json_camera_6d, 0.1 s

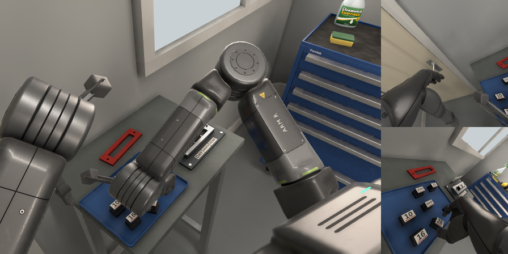R -96 174 689, -6 73 69, 21 -66 72, 17, tips 15 24 125, 15 70 126, 6 43 74, -10 40 66, -22 39 60. L -245 95 453, -6 73 68, 92 30 -24, 96, tips 15 12 123, 21 -106 124, 4 -106 125, -13 -107 122, -28 -104 102. Camera 662, 6 -73 -68
{"right": {"position": [-0.096, 0.174, 0.689], "rotation": [-0.975, -0.192, 0.114, 0.214, -0.661, 0.719], "gripper": 0.017, "thumb": [0.015, 0.024, 0.125], "index": [0.015, 0.070, 0.126], "middle": [0.006, 0.043, 0.074], "ring": [-0.010, 0.040, 0.066], "little": [-0.022, 0.039, 0.060]}, "left": {"position": [-0.245, 0.095, 0.453], "rotation": [0.379, -0.615, 0.691, 0.923, 0.300, -0.240], "gripper": 0.096, "thumb": [0.015, 0.012, 0.123], "index": [0.021, -0.106, 0.124], "middle": [0.004, -0.106, 0.125], "ring": [-0.013, -0.107, 0.122], "little": [-0.028, -0.104, 0.102]}}

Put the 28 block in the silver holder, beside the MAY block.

{"right": {"position": [-0.096, 0.176, 0.690], "rotation": [-0.975, -0.190, 0.114, 0.213, -0.661, 0.720], "gripper": 0.015, "thumb": [0.015, 0.026, 0.125], "index": [0.015, 0.067, 0.126], "middle": [0.006, 0.043, 0.074], "ring": [-0.010, 0.040, 0.066], "little": [-0.022, 0.039, 0.059]}, "left": {"position": [-0.246, 0.095, 0.454], "rotation": [0.379, -0.614, 0.692, 0.923, 0.300, -0.240], "gripper": 0.096, "thumb": [0.015, 0.012, 0.123], "index": [0.021, -0.106, 0.124], "middle": [0.004, -0.106, 0.125], "ring": [-0.013, -0.107, 0.122], "little": [-0.028, -0.104, 0.102]}}
